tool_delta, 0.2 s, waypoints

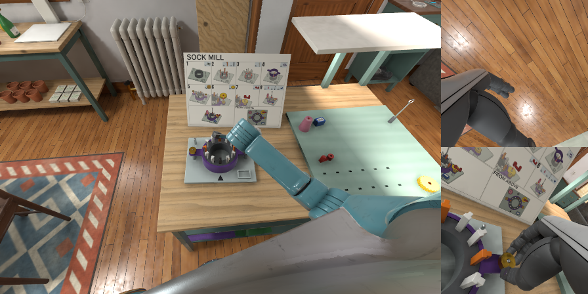R 104 574 409, 1 100 0, 53 0 85, 16, tips 14 29 124, 21 63 125, 4 58 123. L -248 787 -492, 15 25 -96, 18 -96 -22, 96, tips 15 12 123, 21 -106 124, 4 -106 125. Base. Head -21 54. Camera 1427, 0 81 59, 100 0 0

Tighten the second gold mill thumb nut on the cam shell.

R501500500500500501485t506510497i500492498m500498499 L500500500 B500500500
